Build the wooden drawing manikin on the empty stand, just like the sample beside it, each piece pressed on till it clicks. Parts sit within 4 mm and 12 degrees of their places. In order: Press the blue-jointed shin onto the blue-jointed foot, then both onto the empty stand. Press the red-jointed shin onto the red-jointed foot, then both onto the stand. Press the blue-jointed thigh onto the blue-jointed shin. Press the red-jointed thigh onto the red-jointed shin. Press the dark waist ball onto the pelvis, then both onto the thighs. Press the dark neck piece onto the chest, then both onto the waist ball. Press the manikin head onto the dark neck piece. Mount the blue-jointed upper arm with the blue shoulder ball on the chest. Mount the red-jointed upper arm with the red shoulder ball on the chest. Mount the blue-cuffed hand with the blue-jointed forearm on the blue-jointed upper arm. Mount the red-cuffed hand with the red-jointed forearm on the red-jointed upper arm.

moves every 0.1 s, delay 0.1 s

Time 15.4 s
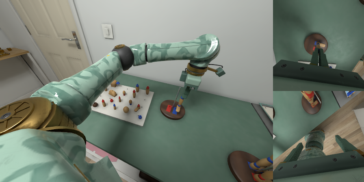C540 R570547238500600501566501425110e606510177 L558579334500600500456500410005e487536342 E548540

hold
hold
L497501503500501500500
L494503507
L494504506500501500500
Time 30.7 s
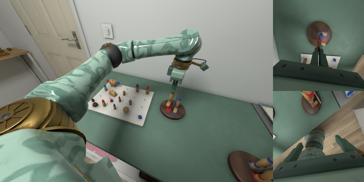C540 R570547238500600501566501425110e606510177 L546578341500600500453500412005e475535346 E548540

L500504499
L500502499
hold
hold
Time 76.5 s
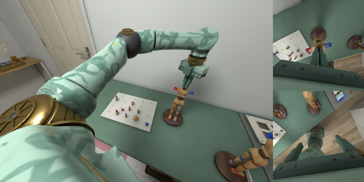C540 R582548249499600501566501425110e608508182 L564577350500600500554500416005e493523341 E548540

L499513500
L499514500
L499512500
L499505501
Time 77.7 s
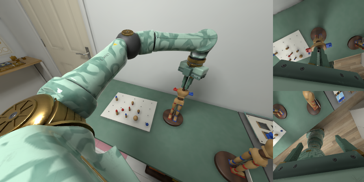C540 R582548249499600501566501425110e608508182 L564578349500600500554500416015e493524341 E548540

hold
L500499500
L500494500
L498488499
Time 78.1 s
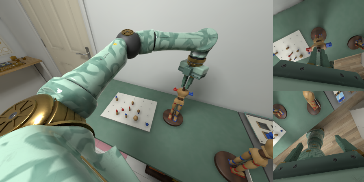C540 R582548249499600501566501425110e608508182 L564578350500600500554500416013e493524341 E548540

L493482498500502500500
L485482498500503500533
L473501497500503500500
L460524497500504500500
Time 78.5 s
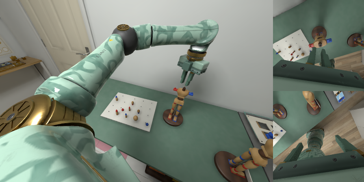C540 R582548249499600501566501425110e608508182 L560571349500600500551500414034e490520342 E548540

L453538496500504500500
L450543495500504500500
L451543494500504500500
L450544494499504501500
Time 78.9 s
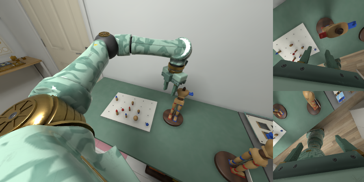C540 R582548249499600501566501425110e608509182 L544585348500600501547500412046e472527349 E548540

L449544495499504501500
L450544495500504501500
L451543494500504500500
L450544494500504500500
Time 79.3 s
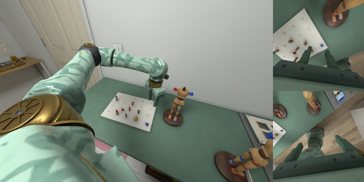C540 R582548249499600501566501425110e608508182 L521605346500600501541501409046e453537351 E548540

L452542495500503500500
L454541495500503501500
L466534496500503501500
L478527497
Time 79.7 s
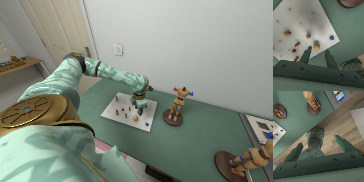C540 R582548249499600501566501425110e608509182 L502623344500600501537501407046e435545348 E548540

L490517499500501500500
L498509500
L501503501
L501501500
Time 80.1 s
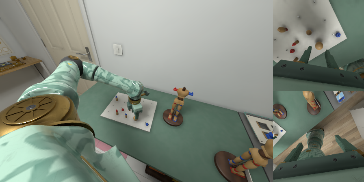C540 R582548249499600501566501425110e608508182 L498629344500600500535500407046e432547347 E548540

hold
L500500500
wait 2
L502508499e505500502
L504516499e509503503
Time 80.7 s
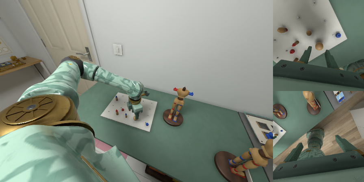C540 R582548249499600501566501425110e608508182 L499630344500600501536501407046e432547347 E548540

L503520499e510505503
L501520500
L500516500
L499511499500500500460
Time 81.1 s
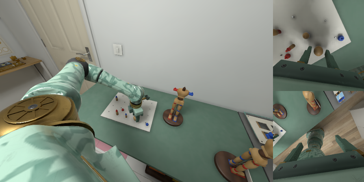C540 R582548249499600501566501425110e608509182 L500638344500600500536500407046e436549348 E548540

L499505500500500500460
L500501500500500500460
L500500500500500500490
L500498499500500500490
L500492499500500499490
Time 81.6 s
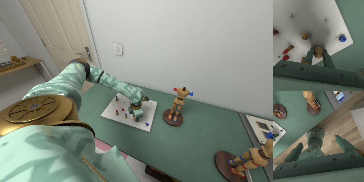C540 R582548249499600501566501425110e608509182 L500640344499600500536500407030e437550348 E548540

L500484500
L500470500500500500500
L501457500
L505448500
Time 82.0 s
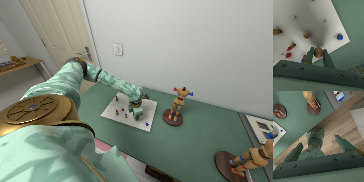C540 R582548249499600501566501425110e608509182 L500636344500600500535500406030e434548348 E548540

L512445501
L525448502
L537455503
L545459504e542478510
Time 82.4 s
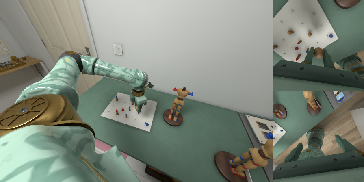C540 R582548249499600501566501425110e608509182 L505612345500600501535500407030e434542348 E548540

L548461504e545478508
L548461504e545479505
L547463504e543482502
L548461505e545479498
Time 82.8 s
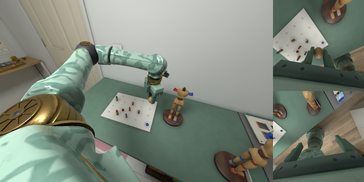C540 R582549249499600501566501425110e608509182 L523596346499600500535501406030e453534351 E548540

L547462504e544480495
L546462504500500499500e545478491
L546463504e545481489
L545463504
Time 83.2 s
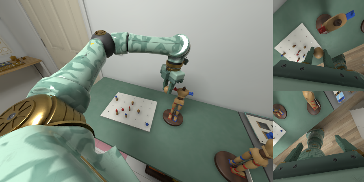C540 R582548248499600501566501425110e608508182 L543580347499600500535500406030e471524349 E548540

L541469503
L533478503
L524489502
L513500502
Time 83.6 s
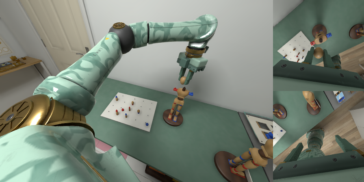C540 R582548249499600501566501425110e608508182 L560567349500600500535500406030e489519342 E548540

L505507501
L501508501
L500507501
L500504500
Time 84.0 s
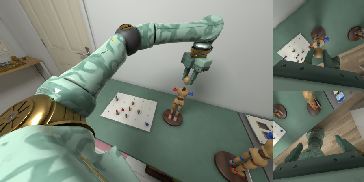C540 R582548249499600501566501425110e608509182 L564569349500600500535500406030e493520340 E548540

hold
L500500500
hold
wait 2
L499504498
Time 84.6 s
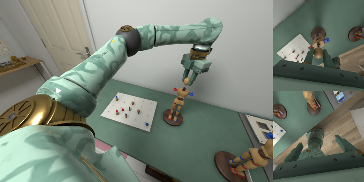C540 R582548249499600501566501425110e608509182 L564570349500600500535500406030e493521341 E548540

L498508498
L499510499
L501509501
L501510500
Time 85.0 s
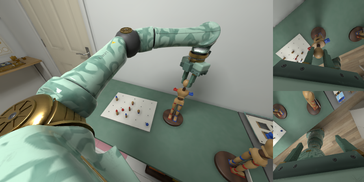C540 R582548249499600501566501425110e608509182 L564573349500600500535500406030e492522341 E548540

L500512500
L499512499
L499514499
L499515500
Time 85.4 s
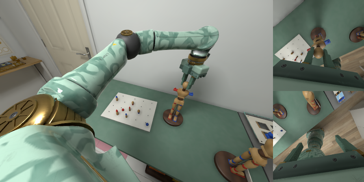C540 R582548249499600501566501425110e608509182 L564576349501600500535500406030e493524342 E548540

hold
hold
hold
L500505500
L500498500
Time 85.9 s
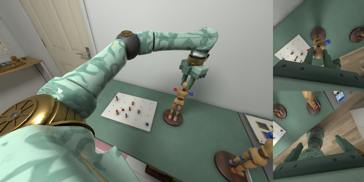C540 R582548249499600501566501425110e609509182 L564577350501600501536500407030e493525342 E548540

L500497500
hold
L499497499
hold
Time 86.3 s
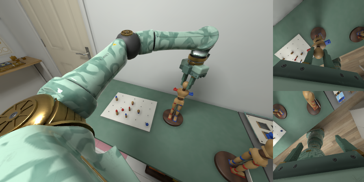C540 R582548249499600501566501425110e608508182 L564576349500600500535500407030e493524341 E548540

L499497499500500500514
hold
hold
L500500500
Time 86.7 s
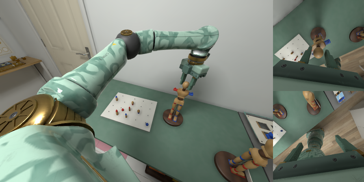C540 R582548249499600501566501425110e608508182 L564576349500600500536500407044e492524342 E548540

L500499500
L500494500
L499487500
L499480499
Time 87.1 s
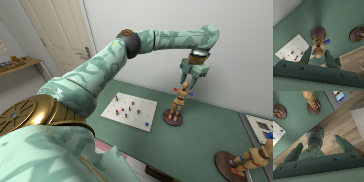C540 R582548249499600501566501425110e608509182 L564575349500600500535500406044e493524341 E548540

L499475500
L495473502
L487475505500500500469
L472491510
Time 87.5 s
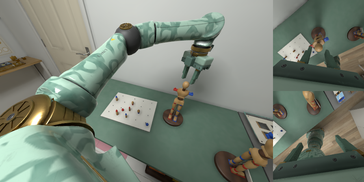C540 R582548249499600501566501425110e608509182 L564567349500600500535500406044e492519340 E548540

L459509515
L451522519
L449526520
L448527519
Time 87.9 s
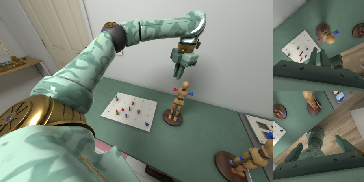C540 R582548249499600501566501425110e608509182 L552565354500600500535500406013e478520346 E548540

L448527519
L448527519
L448528519
L448528520
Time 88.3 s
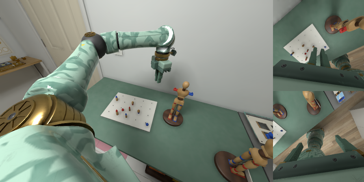C540 R582548249499600501566501425110e608509182 L528578364501600500535500406013e457528351 E548540

L449527519
L449526519
L448527519
L448527519
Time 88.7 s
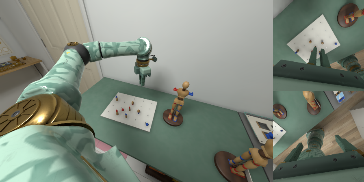C540 R582548249499600501566501425110e608509182 L507590372500600500535500406013e438536349 E548540

L449527519
L449526519
L448527519
L448527519
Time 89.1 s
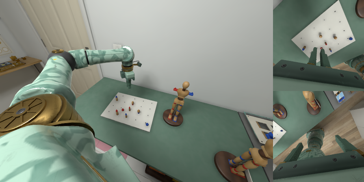C540 R582548249499600501566501425110e608509182 L486602381500600500535500406013e424541344 E548540

L449528519
L455530517
L462534514
L476533509501500501500
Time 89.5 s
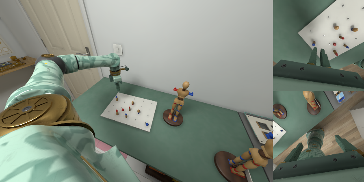C540 R582548249499600501566501425110e608509182 L466614389500600499535499407013e416543339 E548540

L490527504
L499517501501500500500
L501508500
L501503500
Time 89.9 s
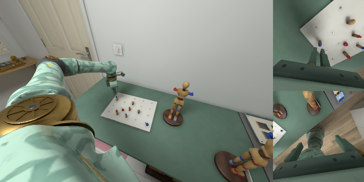C540 R582548249499600501566501425110e608509182 L459625392500600500535500406013e416545340 E548540

L501502500
hold
hold
hold
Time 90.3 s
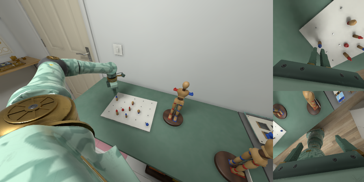C540 R582548249499600501566501425110e608509182 L460626392500600500535500406013e417545340 E548540

hold
L503502498
L506505498
L505507498
L503506499
L501508499
